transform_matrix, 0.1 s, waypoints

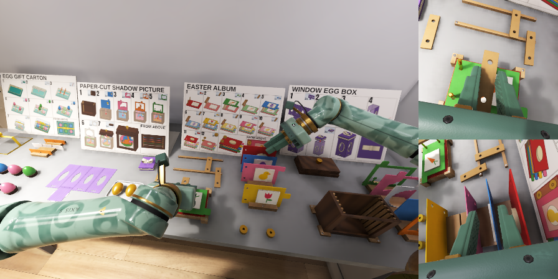R 487 -388 130, 25 67 -70, 86 -48 -16, 27. L 466 -64 99, 61 -36 -70, -49 -87 1, 21. Base. Head -22 39. Camera 178 -33 507, 72 -29 -63, -38 -93 0
right matrix: 0.446 0.860 0.250 0.487 0.557 -0.485 0.674 -0.388 0.701 -0.162 -0.695 0.130; gripper: 0.027
left matrix: 0.616 -0.494 0.614 0.466 -0.344 -0.869 -0.355 -0.064 0.709 0.008 -0.705 0.099; gripper: 0.021
base: 0.000 0.000 0.000
head: -0.388 0.680

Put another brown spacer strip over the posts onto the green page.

right matrix: 0.451 0.859 0.244 0.487 0.550 -0.483 0.681 -0.388 0.703 -0.173 -0.690 0.130
left matrix: 0.614 -0.499 0.611 0.466 -0.343 -0.867 -0.363 -0.064 0.711 0.013 -0.703 0.099; gripper: 0.000
head: -0.374 0.677
